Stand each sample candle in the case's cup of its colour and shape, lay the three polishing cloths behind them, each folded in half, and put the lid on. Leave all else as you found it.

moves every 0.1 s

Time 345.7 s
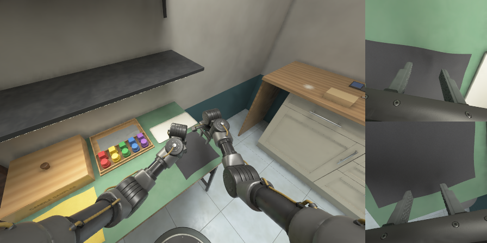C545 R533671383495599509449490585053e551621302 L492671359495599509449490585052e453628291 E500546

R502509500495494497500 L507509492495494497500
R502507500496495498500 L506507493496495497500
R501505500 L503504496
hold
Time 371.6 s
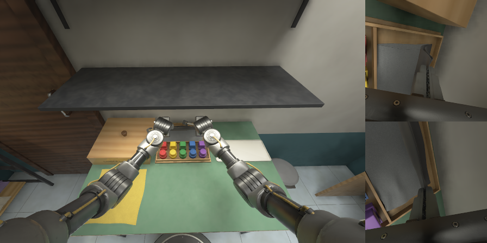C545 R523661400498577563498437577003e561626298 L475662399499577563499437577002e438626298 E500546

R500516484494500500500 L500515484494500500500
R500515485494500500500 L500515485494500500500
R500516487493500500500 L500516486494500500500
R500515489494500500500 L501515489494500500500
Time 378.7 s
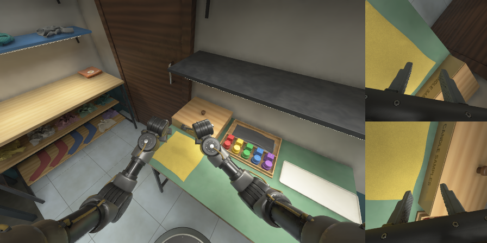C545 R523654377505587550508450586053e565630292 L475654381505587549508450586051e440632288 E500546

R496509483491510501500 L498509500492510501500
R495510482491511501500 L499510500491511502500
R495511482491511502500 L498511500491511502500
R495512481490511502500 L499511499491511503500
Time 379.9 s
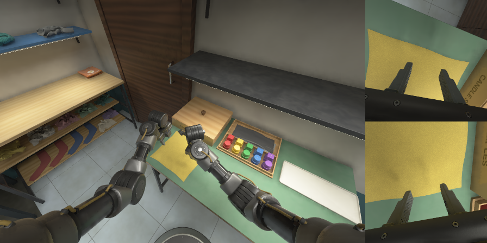C545 R516668356507599513549485586053e555631289 L475668380508599513550485585051e452624299 E500546

R494512487494508503500 L501512499494508504500
R495511488495508503500 L501510499495507504500
R495510490496506503500 L501508499496506503500
R496507493497505502500 L500506498497504502500
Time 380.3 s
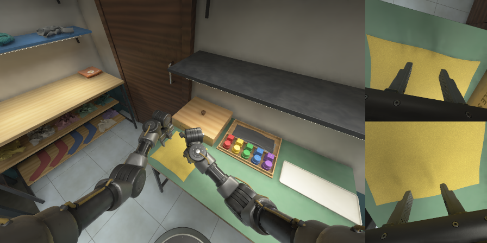C545 R514672352504600506558493581053e552632286 L475672380504600506558493581051e452620303 E500546

R498503496498502501500 L500503499
L500501500
L500500500500501500500
R500500500 L500500500
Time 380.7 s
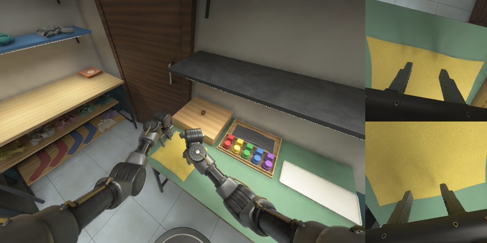C545 R513673351503600504560495580053e551633286 L475673380503600504560495580051e452619303 E500546

hold
hold
R501503501 L500503500499499501500
R502506501499500501500 L501506501
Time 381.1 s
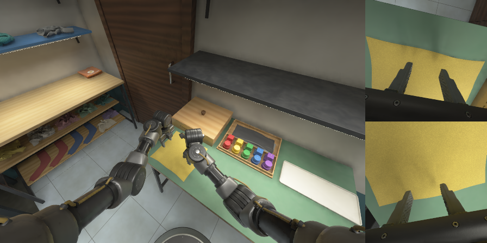C545 R513673351503600504560495580053e551633286 L475674380503600504560495580051e452619304 E500546

R502510502498500502500 L502510502498499501500
R502512503498500502500 L503512502498500501500
R502512503498500502500 L503511502498500502500
R503510502498500501500 L502510502498500502500
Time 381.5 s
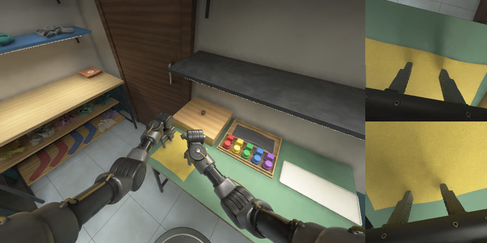C545 R514678352501600501560499580053e549633285 L476678380501600501560499580051e452616306 E500546

R502508501499500501500 L501508501
R500507501 L500507500
R500507500 L500507499
R500505500 L500505500
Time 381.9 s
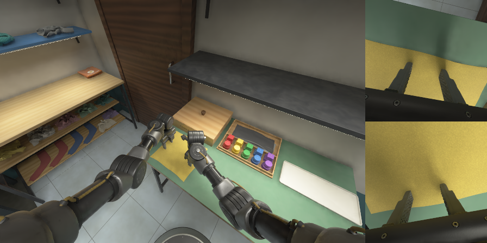C545 R514681352500600500560500580053e547633284 L476681381500600500560500580051e452615308 E500546

R500504500 L500504500
R500504500 L500503500
L500504500
R500505500
hold
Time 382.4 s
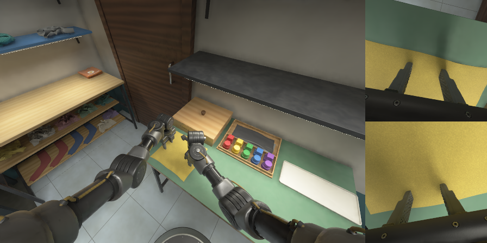C545 R514681353500600500560500580053e547633285 L476681381500600500560500580051e452614309 E500546

R500505500500500500490 L500504500499500500490
R500505500500500500490 L500504500499500500490
R500504500500500500490 L499504500499500500490
L499504500
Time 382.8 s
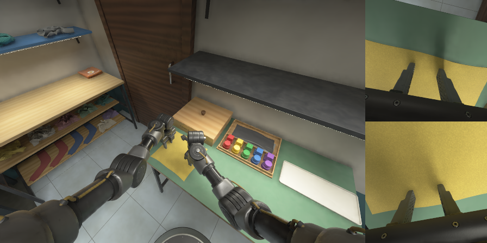C545 R514681353500600500560500580044e546633285 L476681381500600500560500580042e452614309 E500546

R501504501500500500490 L499504500500500500492
R501504501500500500490
R500504501500500499490
hold
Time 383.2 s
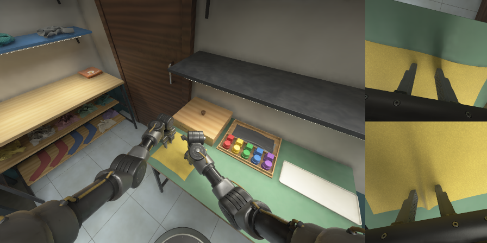C545 R514681353500600500560500580034e546633285 L476681381500600501560499580035e452614309 E500546

R500504501500500500493 L499504500499500500490
L498504500499500500490
hold
hold
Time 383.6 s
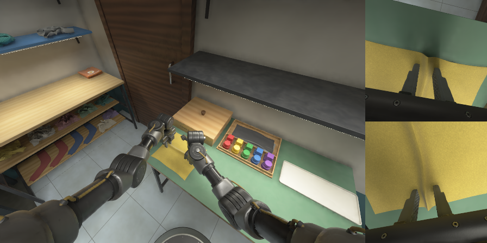C545 R514681353500600500560500580028e546633285 L476681381500600500560500580026e452614309 E500546

R500504501500500500490 L499503501499499500492
R500504502500500500490 L498503501
hold
L498503500500500500500
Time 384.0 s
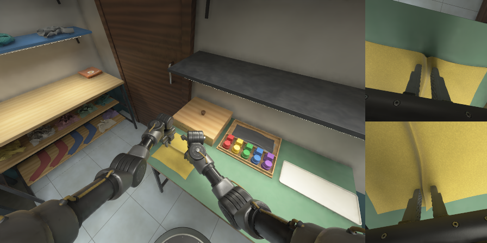C545 R514681353500600500560500580019e546633285 L476681381500600500559500581018e452614309 E500546

R500503501500500500491 L498503500500500500491
R500503501500500500491 L498503500500500500491
R500503501500500500491 L499503501
hold
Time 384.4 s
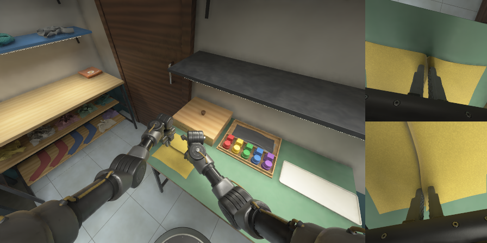C545 R514681353500600500560500580010e546633285 L476681381500600500559500580009e452614309 E500546

R500503501500500500495 L499503501499500500495
R500503501500500500495 L499503501500500500495
hold
L498503501
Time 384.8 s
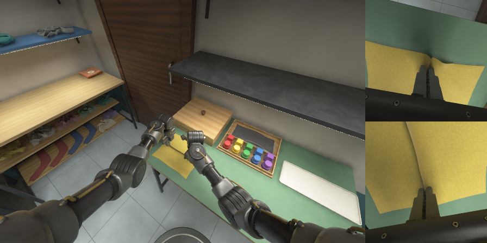C545 R514681353500600500560500580003e546633285 L476681381500600500559500580002e452614309 E500546

hold
hold
hold
hold
hold
hold
hold
R500503501
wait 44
R499503502 L498502501
Re498497504
hold
Re496495507
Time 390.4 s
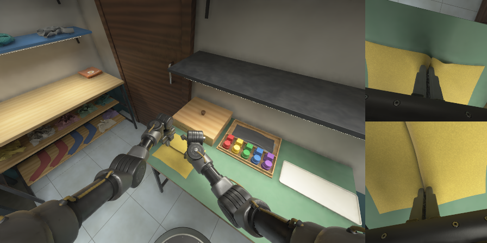C545 R514681353500600500560500580003e545632286 L476681381500600500559500580002e452614309 E500546

R500502501
R501499501 L500499501
R501495502501500499500 L500495502
R502491503503500497500 L502491503502500498500
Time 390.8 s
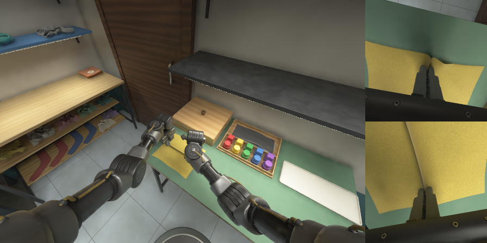C545 R514680353500600500560500580003e546631287 L476681381500600500559500580002e452614308 E500546

R503488503506500496500 L503488504506500496500
R505487504508500494500e515498508 L504488503508500494500
R505487504509500494500e517496510 L505487504509500494500
R505486506508500494500e517495512 L505486507508500494500
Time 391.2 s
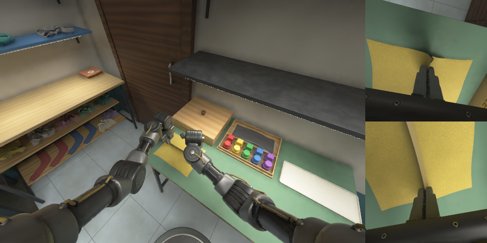C545 R515676355507599509560488579003e551630290 L477676383507599509559489580002e451619304 E500546

R506486507508500494500 L506485508508500494500
R506484510508500494500 L505484509508500494500
R507483511508499494500 L505482509509499494500
R506481512508498494500 L504481509509498494500
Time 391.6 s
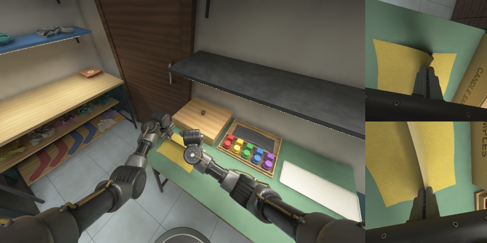C545 R517670358514597520558476578003e558628295 L479670386514597519557476578002e452621301 E500546

R507481512508496494500e514486520 L504481508509497494500
R507480514509495494500e514483522 L503480508509495494500
R508480515509494494500 L502481507508494494500
R508479516508493494500 L501480505509492494500
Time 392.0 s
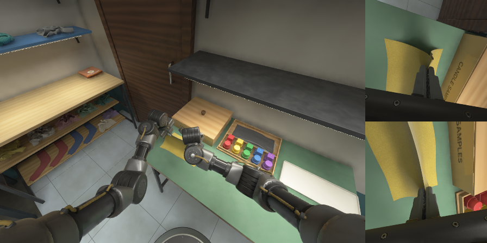C545 R520663363520593532551462577003e563622302 L480663389520593531551463578002e453624297 E500546

R507479516508492495500 L500479504509492494500
R507479516509491495500 L499479502509491495500
R505479515509490495500 L498479502509490495500
R505479515509489495500 L497480500509489496500
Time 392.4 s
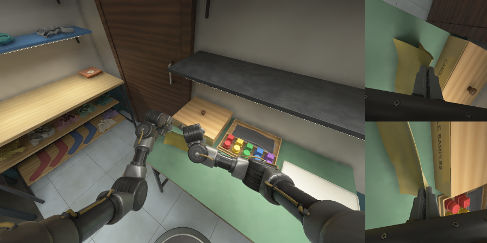C545 R523655369522587544539451578003e569619306 L480655390522587543539451578002e453627293 E500546

R504478515510489496500 L497479499510489496500
R503479514510489497500 L497479497510489496500
R502479514510488497500 L496480496510489497500
R502480513510488497500 L496480495510488497500e478510490
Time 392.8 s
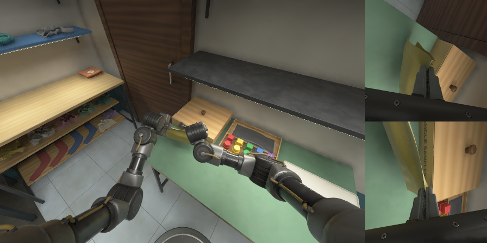C545 R524647374519580557525440576003e575616308 L479647389519580557525440576002e448631288 E500546

R501481513510489497500 L495481495510489497500e472507494
R500482512510489497500 L496482494510489497500e466504498
R499482511510489498500 L496482494510490498500e458499505
R499483510511490498500 L496483494511490499500e454493511
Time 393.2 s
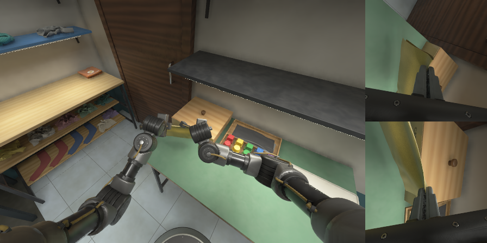C545 R524641378513572568514431571003e579616308 L477641387513572568513431571002e436633287 E500546

R499483509511491499500 L497484494511491499500e452486518
R499484509511491499500 L498484495511491499500e453479524
R499486508510492499500 L498486496510492499500e457471530
R499487507510494499500 L498487496510494499500e463465534
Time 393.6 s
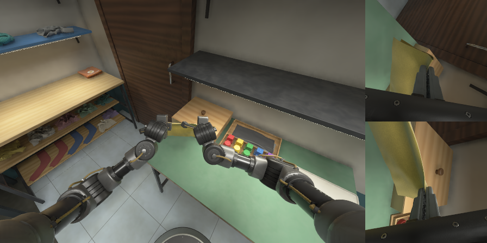C545 R524634382504561579504421561003e583617306 L476634385504560580503420560002e418626296 E500546

R499488506511495500500 L499489496510495500500
R499490504511496500500 L501490497510497500500
R500491503510497500500 L499492498509498500500
R500494501507498500500 L499496499506499500500
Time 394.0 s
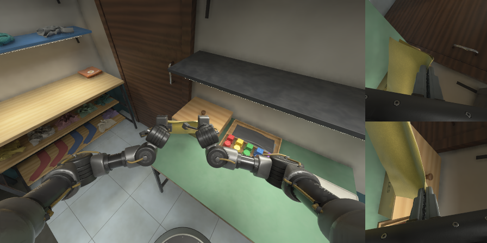C545 R523630384500550587500413550003e587614307 L476630384501549587500413549002e409611309 E500546

hold
R500500500501500500500
hold
hold
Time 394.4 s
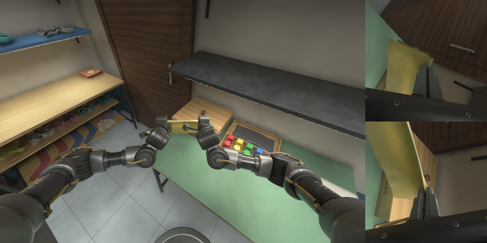C545 R523630384499547588500412547003e588613308 L476629384500547588500412547002e408608311 E500546

hold
hold
R501500499
hold
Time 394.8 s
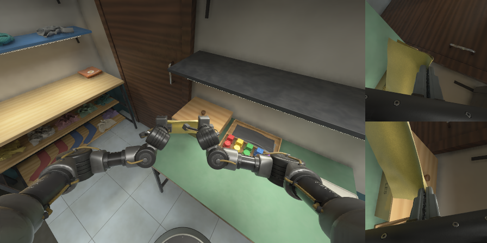C545 R523630384500547588500412547003e588613308 L476630384500547588500412547002e409609311 E500546

hold
hold
hold
L500500500
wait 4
B500500498
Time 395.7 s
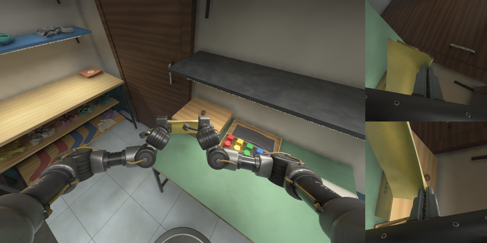C545 R523630384500547588500412547003e588613308 L476630384500547588500412547002e409609311 E500546

B503500490
B507500477
R502500501 L502500501 B512500464
B515499455
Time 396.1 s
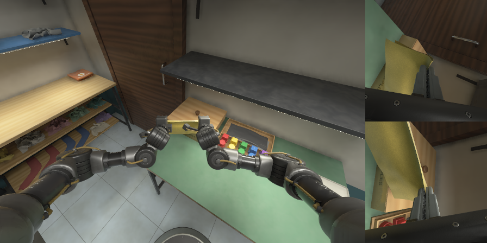C545 R524629384500547588500412547003e590613308 L476629384500547588500412547002e411609314 E500546

R503501501 L503501501 B519499446
B521499439
B523499432
R501500500 B524499427
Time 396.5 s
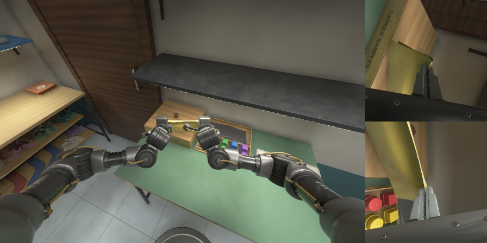C545 R524630384500547588500412547003e591613306 L476630384500547588500412547002e412608315 E500546

B525499426
R502500500500501500500 B525499427
L501499500 B523499430
L500499500 B521499436
